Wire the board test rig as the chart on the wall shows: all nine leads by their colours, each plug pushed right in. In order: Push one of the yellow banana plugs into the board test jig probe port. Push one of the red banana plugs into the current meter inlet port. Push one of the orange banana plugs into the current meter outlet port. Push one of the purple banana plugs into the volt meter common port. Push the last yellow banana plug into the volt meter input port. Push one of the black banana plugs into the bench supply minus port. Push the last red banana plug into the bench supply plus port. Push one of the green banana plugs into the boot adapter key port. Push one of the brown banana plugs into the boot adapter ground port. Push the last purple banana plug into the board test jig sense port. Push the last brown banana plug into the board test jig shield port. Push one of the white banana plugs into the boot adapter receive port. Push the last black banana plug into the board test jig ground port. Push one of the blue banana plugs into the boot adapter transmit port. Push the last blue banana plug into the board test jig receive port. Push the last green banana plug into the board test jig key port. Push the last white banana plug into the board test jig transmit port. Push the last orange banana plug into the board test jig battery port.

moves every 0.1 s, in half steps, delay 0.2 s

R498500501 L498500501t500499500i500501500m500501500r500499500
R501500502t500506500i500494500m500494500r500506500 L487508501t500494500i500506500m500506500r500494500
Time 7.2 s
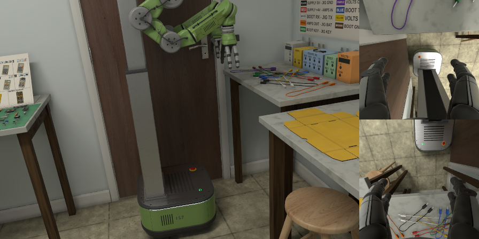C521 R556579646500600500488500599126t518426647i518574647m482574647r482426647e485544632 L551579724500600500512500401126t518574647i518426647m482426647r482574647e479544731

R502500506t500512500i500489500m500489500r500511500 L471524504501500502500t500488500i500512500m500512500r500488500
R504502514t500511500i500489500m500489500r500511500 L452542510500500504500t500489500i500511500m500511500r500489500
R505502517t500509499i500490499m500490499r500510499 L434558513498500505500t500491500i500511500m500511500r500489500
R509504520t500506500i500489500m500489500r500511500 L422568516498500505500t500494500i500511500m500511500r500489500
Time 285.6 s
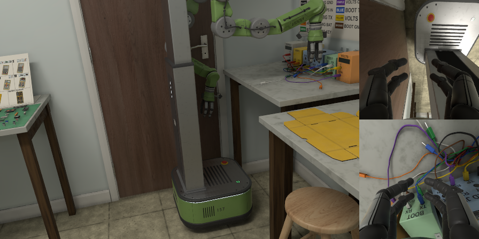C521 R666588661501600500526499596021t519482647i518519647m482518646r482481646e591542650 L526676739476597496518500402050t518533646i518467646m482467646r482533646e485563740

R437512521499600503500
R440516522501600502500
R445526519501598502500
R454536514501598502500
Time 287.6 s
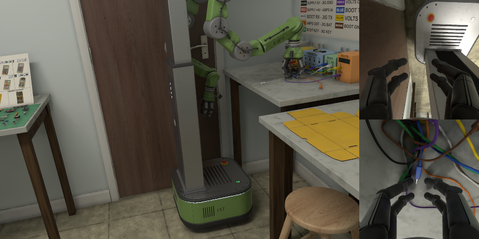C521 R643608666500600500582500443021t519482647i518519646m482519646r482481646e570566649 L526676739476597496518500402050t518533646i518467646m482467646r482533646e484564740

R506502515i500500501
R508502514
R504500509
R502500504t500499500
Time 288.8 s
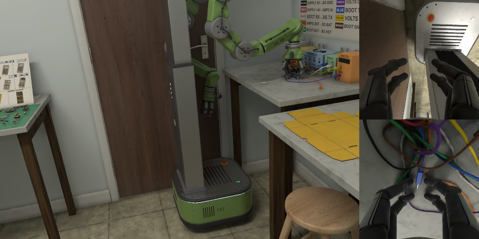C521 R644610669501600500582500442021t518481647i518518647m482519646r482482646e572566650 L526676739476597496518500402050t518533646i518467646m482467646r482533646e484564740

Rt500505500i500495500m500496500r500504500
Rt500505500i500495500m500496500r500504500
Rt500499500i500500499m500496500r500504500
Ri500500499m500496500r500504500
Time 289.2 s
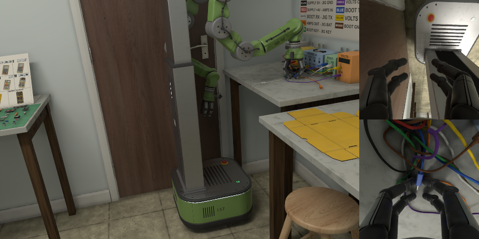C521 R645610670501600500582499442011t518487647i518514647m482514646r482486646e572566650 L526676739476597496518500402050t518533646i518467646m482467646r482533646e484564740

Rm500496500r500504500
Rt500499500m500496500r500504500
Rm500496500r500504500
Rm500496500r500504500
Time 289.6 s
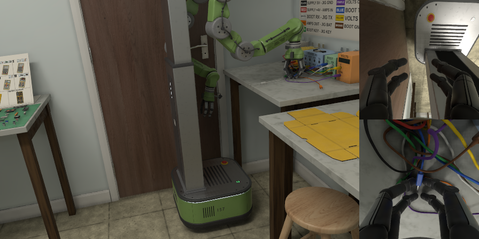C521 R645610670501600500582500442011t518487646i518514646m482510646r482490646e572566650 L526676739476597496518500402050t518533646i518467646m482467646r482533646e484564740

Rm500495500r500504500
Rm500495500r500505500
Rm500494500r500506500
Rt500501500m500497499r500503499
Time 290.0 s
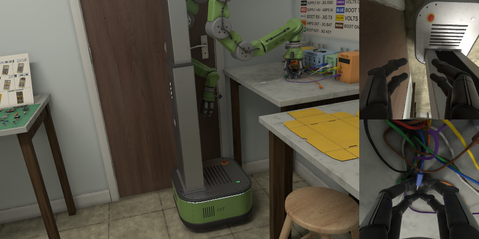C521 R645610670501600500582499442012t518486647i518514646m482507647r482493647e573566650 L526676739476597496518500402050t518533646i518467646m482467646r482533646e484564740

Rt500513494i500482492m500480489r500519489
Rt500523488i500468482m500466477r500534477
Rt500528483i500461474m500459468r500541468
Rr500540469
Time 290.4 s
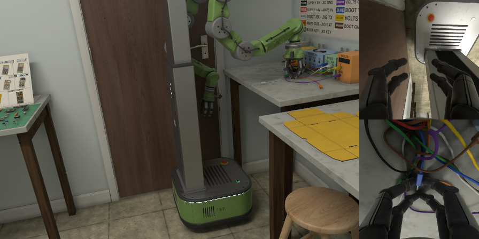C521 R645610670501600500582499442009t518488646i518512646m482506647r482495647e573566650 L526676739476597496518500402050t518533646i518467646m482467646r482533646e484564740

R497500499t500527484m500460469
hold
hold
R500500500
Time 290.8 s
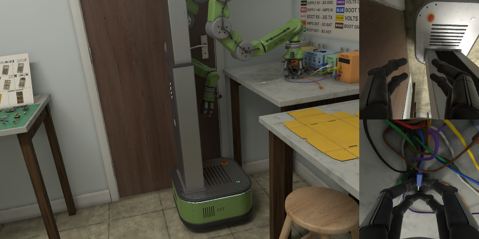C521 R645610670500600500582500442006t518490645i518511645m482505646r482496646e572566650 L526676739476597496518500402050t518533646i518467646m482467646r482533646e484564740

hold
R499500498
R494496492500496500500
R488494483500492500500
R484492472500492500500
R477492462500492500500
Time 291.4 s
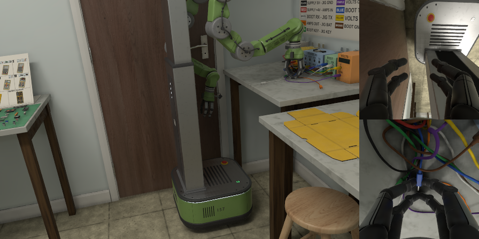C521 R644610669500600500582500443006t518490645i518511645m482505646r482496646e572566650 L526676739476597496518500402050t518533646i518467646m482467646r482533646e484564740

R473492457
R471494454
R471496454
R473498457
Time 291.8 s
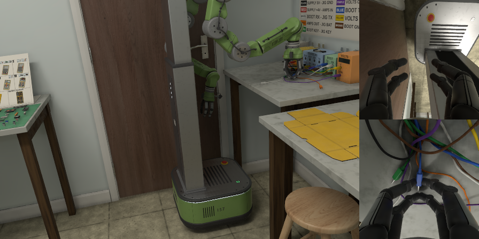C521 R640608662501600500585500448006t518490645i518511645m482505646r482496646e567566648 L526676739476597496518500402050t518533646i518467646m482467646r482533646e484564740

R484498472
hold
hold
hold
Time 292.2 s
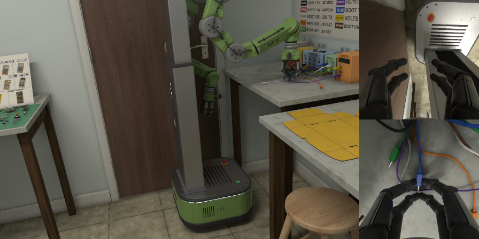C521 R635608654501600500585500448006t518490645i518511645m482505646r482496646e561566645 L526676739476597496518500402050t518533646i518467646m482467646r482533646e484564740

hold
hold
hold
hold
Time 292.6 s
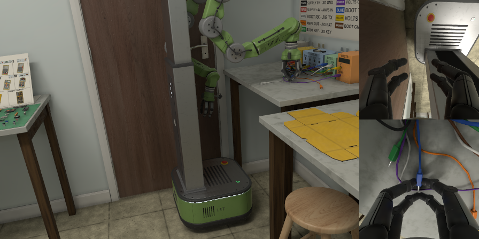C521 R635608654500600500585500448006t518490645i518511645m482505646r482496646e562566645 L526676739476597496518500402050t518533646i518467646m482467646r482533646e484564740

hold
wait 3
R489500481500492500500
R482500460500484500500
R478500449500488500500
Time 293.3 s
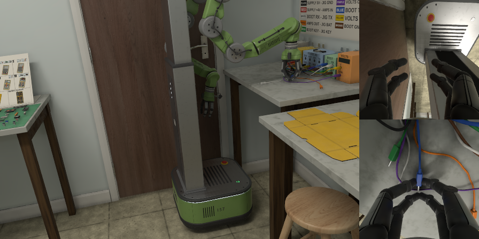C521 R635608653500600500586500448006t518490645i518511645m482505646r482496646e562566645 L526676739476597496518500402050t518533646i518467646m482467646r482533646e484564740

R478502449
R484510463
R490516478
R496512491498500501500
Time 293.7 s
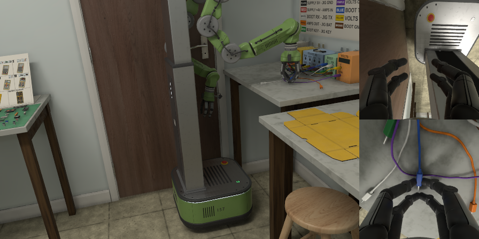C521 R631608643501600500589500454006t518490645i518511645m482505646r482496646e557566644 L526676739476597496518500402050t518533646i518467646m482467646r482533646e484564740

hold
hold
R499500498
hold
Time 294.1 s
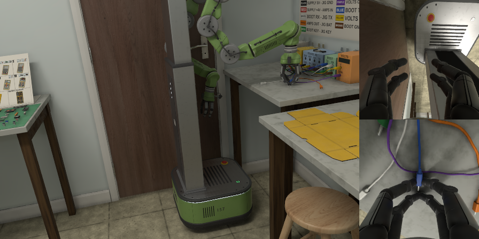C521 R630610642500600500589500454006t518490645i518511645m482505646r482496646e556567644 L526676739476597496518500402050t518533646i518467646m482467646r482533646e484564740

Rt500524486i500465478m500463473r500537473
Rt500511495i500483492m500481490r500518490
Rt500499500i500500501m500500501r500500501
Ri500501500m500501500r500499500
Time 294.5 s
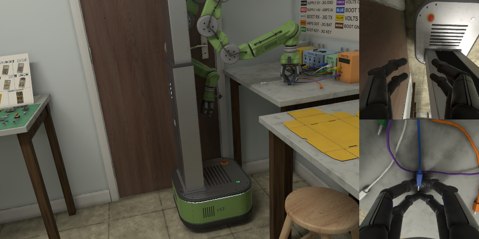C521 R630610642500600500589500454006t518490645i518511645m482505646r482495646e556567644 L526676739476597496518500402050t518533646i518467646m482467646r482533646e484564740

Rt500499500i500501500m500501500r500499500
Rt500499500i500501499m500502499r500499499
Rt500497499i500503499m500503499r500497499
Rt500492500i500507500m500511499r500489499
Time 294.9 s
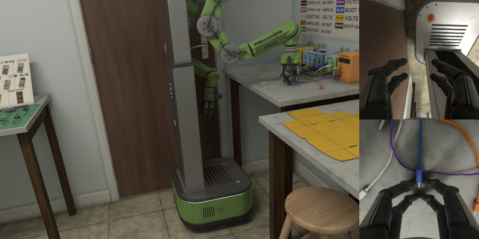C521 R630610642500600500589500454011t518487646i518514646m482507647r482493647e556567644 L526676739476597496518500402050t518533646i518467646m482467646r482533646e484564740

Rt500494501i500505501m500512500r500488500
Rt500497501
Rt500500501m500504501
hold
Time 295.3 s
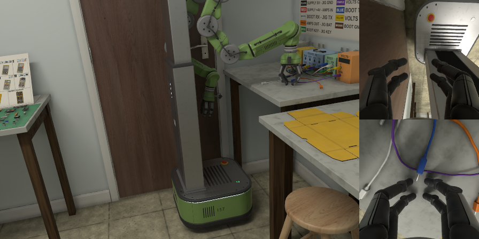C521 R630610641500600500589500454022t518480646i518519646m482517646r482484646e556567644 L526676739476597496518500402050t518533646i518467646m482467646r482533646e484564740

R500498500
R502494504
R504488509
R511488526
R522490545
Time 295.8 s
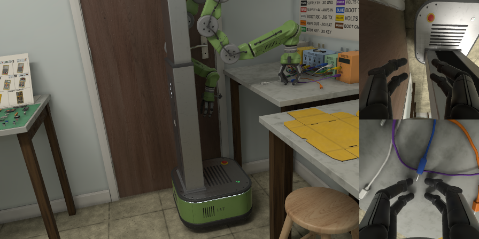C521 R630610642500600500589500454023t518481647i518519646m482519647r482481646e556567644 L526676739476597496518500402050t518533646i518467646m482467646r482533646e484564740

R524500544
R518512531
R507512517
hold
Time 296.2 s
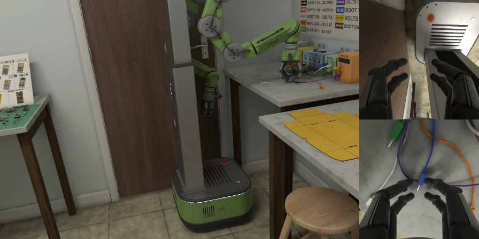C521 R633608648500600499589500454023t518481647i518519646m482519647r482481646e560566645 L526676739476597496518500402050t518533646i518467646m482467646r482533646e484564740

R500500500
hold
hold
R503492503500522500500
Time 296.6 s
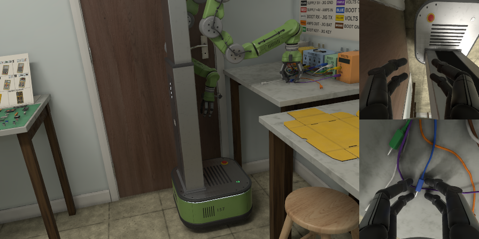C521 R635610651500600500589500454023t518481647i518519646m482519647r482481646e561567645 L526676739476597496518500402050t518533646i518467646m482467646r482533646e484564740

R508488509500540500500
R518490521500538500500
R525498526500526500500
R520506522500514500500
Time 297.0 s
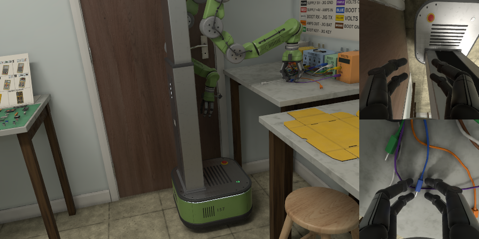C521 R636609652500600500582500442023t518481647i518519646m482519647r482481646e562567645 L526676739476597496518500402050t518533646i518467646m482467646r482533646e484564740

R512512512502506499500
R504508505
R500502500
R498500501500500500500m500501500
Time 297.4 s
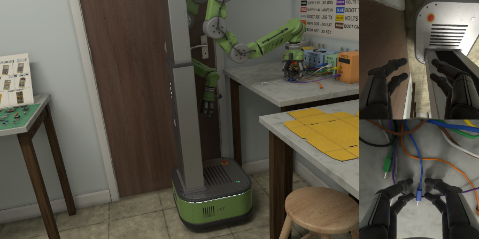C521 R640610656500600500573500432023t518481647i518519646m482519647r482481646e567568646 L526676739476597496518500402050t518533646i518467646m482467646r482533646e484564740

hold
hold
R499502498t500503500i500498500m500497500r500502500
R499504498t500505500i500496500m500495500r500504500
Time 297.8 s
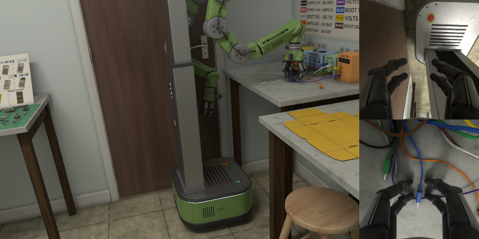C521 R640610657500600500573500432023t518481647i518519646m482519647r482481646e567568647 L526676739476597496518500402050t518533646i518467646m482467646r482533646e484564740

R497506499t500505500i500496500m500495500r500504500
Rt500505500i500496500m500495500r500505500
R496506502t500505500i500496500m500495500r500504500
Rt500505500i500496500m500495500r500505500
